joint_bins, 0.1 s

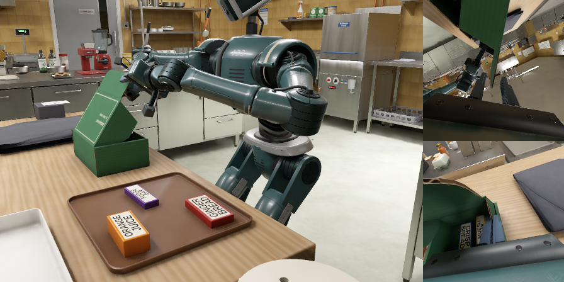R joints 93 51 -93 132 -145 79 86, 498 -157 152, 83 5 -56, 4 -100 -2, 2. L joints 71 55 -64 111 -49 34 95, 470 53 248, 21 -96 -17, 79 6 61, 31. Torso joints 314. Base. Camera 761 1019 372, -47 -84 -28, -87 49 -1

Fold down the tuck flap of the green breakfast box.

128 128 128 128 128 128 128 0 130 125 126 127 126 126 130 1 128 128 128 128
